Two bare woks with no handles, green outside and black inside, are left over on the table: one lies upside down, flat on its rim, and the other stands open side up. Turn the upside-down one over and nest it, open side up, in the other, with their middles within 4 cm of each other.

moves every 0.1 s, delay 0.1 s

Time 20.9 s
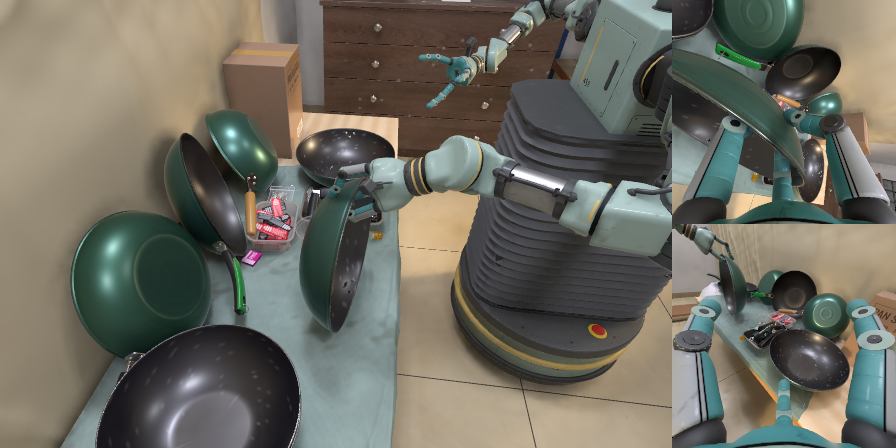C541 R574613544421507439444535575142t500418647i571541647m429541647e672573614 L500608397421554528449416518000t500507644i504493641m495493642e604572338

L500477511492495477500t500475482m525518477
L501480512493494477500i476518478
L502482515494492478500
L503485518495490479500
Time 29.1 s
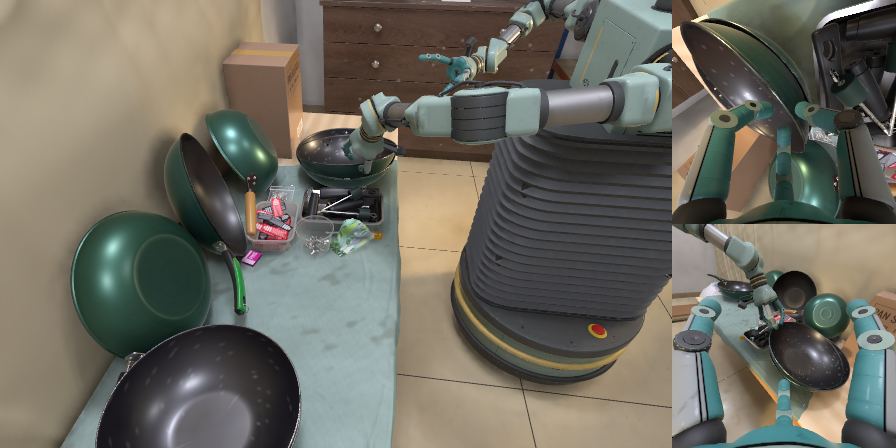C541 R574613545421507439444535575142t500418647i571541647m429541647e672573614 L517648496487583554519556419029t500523647i519489646m481489647e563574409

L501483501
hold
hold
hold
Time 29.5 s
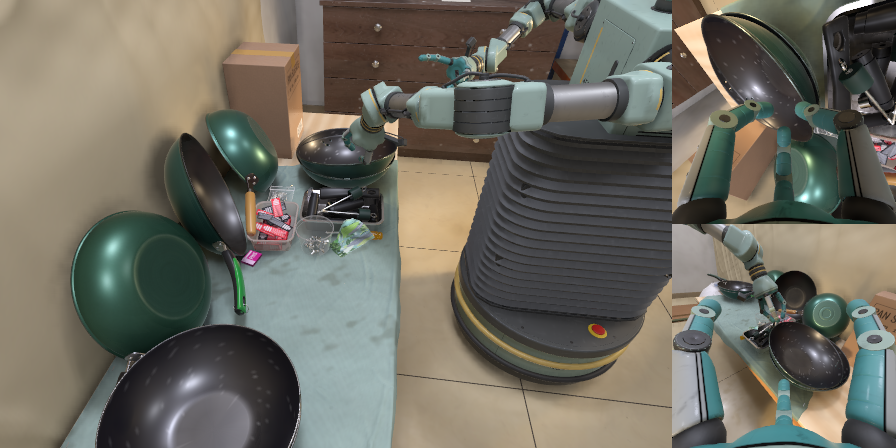C541 R574613545421507439444535575142t500418647i571541647m429541647e672573614 L517643497487582556519557420029t500523647i519489646m481489647e563572408

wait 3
L500498499
hold
L500498499
hold
hold
L501501506
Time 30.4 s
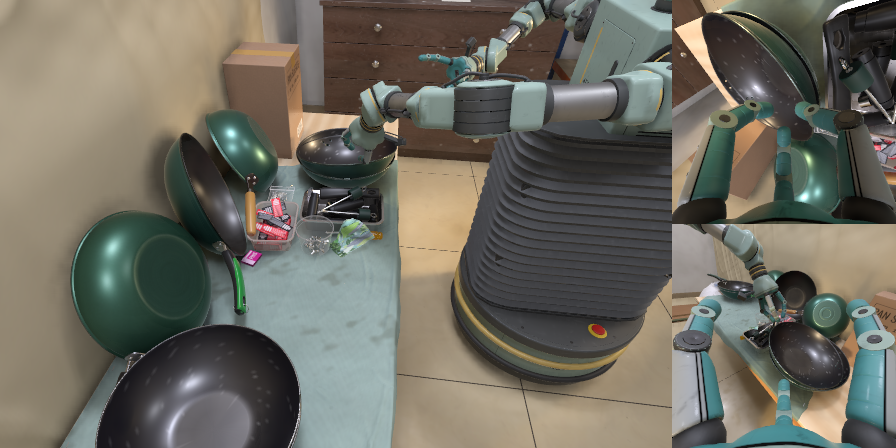C541 R574613545421507439444535575142t500418647i571541647m429541647e672573614 L517643497487582556519557420029t500523647i519489646m481489647e563572408

L502504512
L502508515
L502512513
L501515508
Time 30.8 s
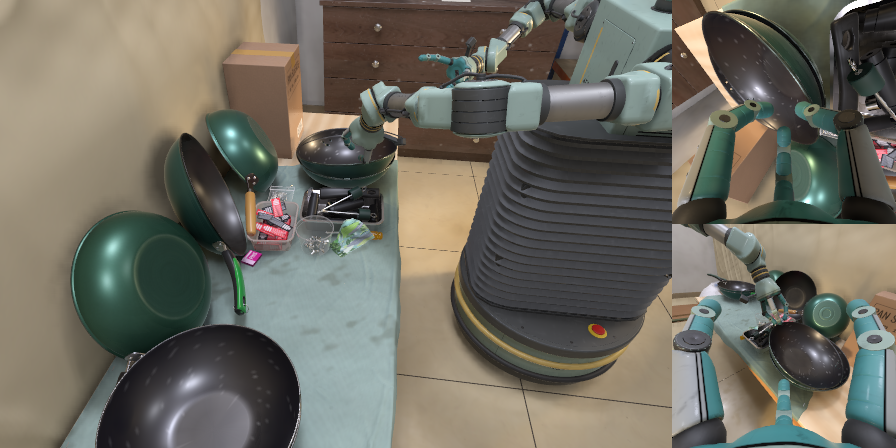C541 R574613545421507439444535575142t500418647i571541647m429541647e672573614 L517645500487582556519557420029t500523647i519489646m481489647e562574412

L501518505
L501520503
L501522502
L501523501
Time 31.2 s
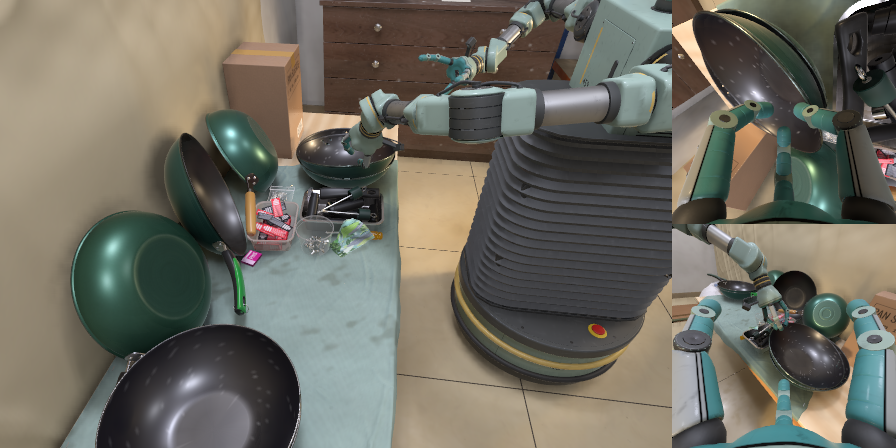C541 R574613545421507439444535575142t500418647i571541647m429541647e672573614 L517651502487582556519557420027t500521646i519489646m481489647e563579415

L501523501
L500521500t500504502
L501519499t500508503e503512508
L501508498t500510504e501503504
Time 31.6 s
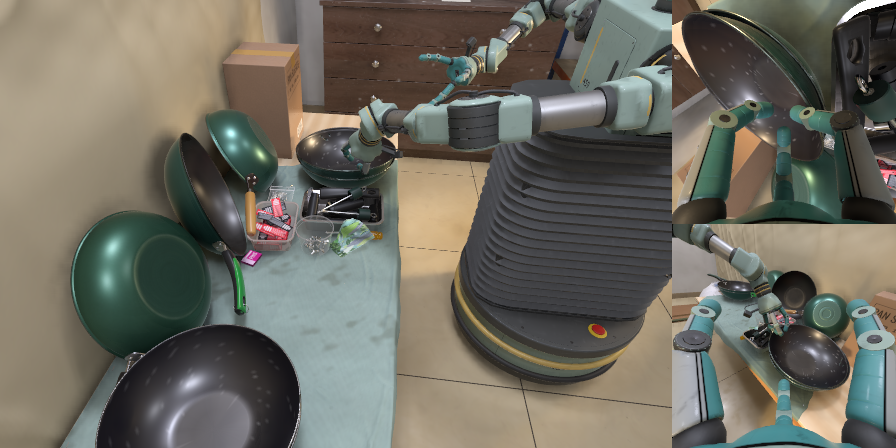C541 R574613545421507439444535575142t500418647i571541647m429541647e672573614 L516657503487582556519557420025t500517644i519489646m481489647e564583417

L503494496t500512503i502499500m498499500e499493497
L507477492t500512503
L511462484t500513503i503498500m496498500
L517452474t500514502i504498500m496498500
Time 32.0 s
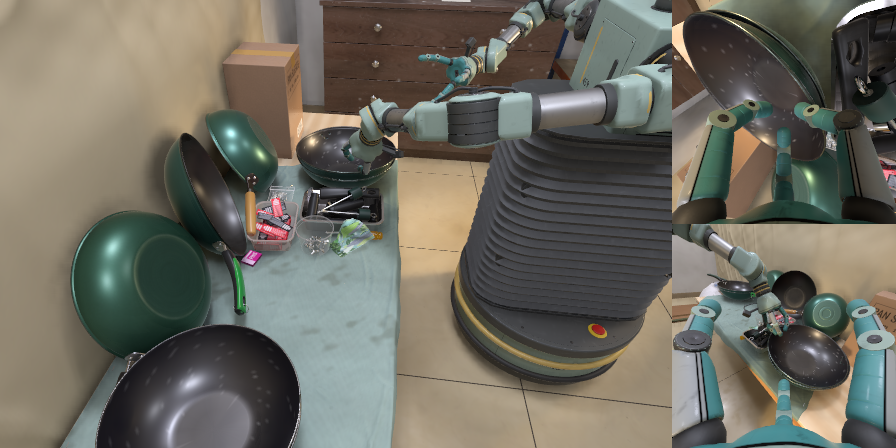C541 R574613545421507439444535575142t500418647i571541647m429541647e672573614 L518652501487582556519557420034t500526647i521488646m479488647e563578414

L524449468i503498500m496498500
L528447466500500500500t500502499i505497500m495497500e504449455
L530449465t500498498i505497500m495497500e507451458
L526455469t500498499
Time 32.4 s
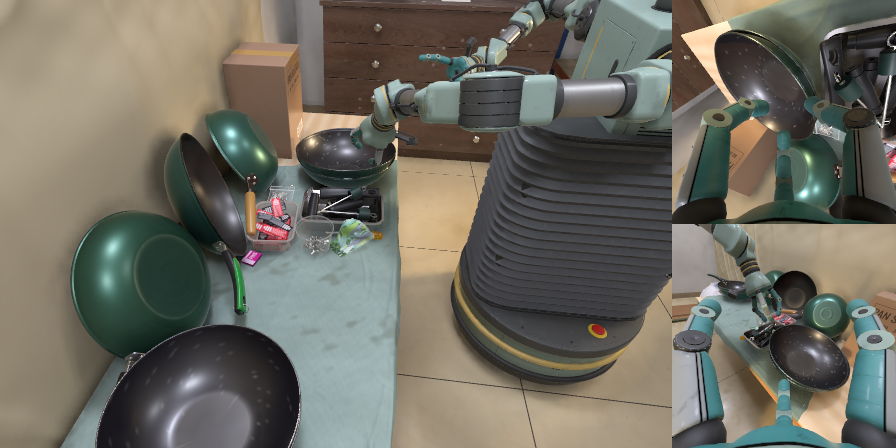C541 R574613545421507438444535575142t500418647i571541647m429541647e672573614 L525636491486582556519557420047t500534647i526485646m474485647e564562400

L522464474
L515477483
hold
hold
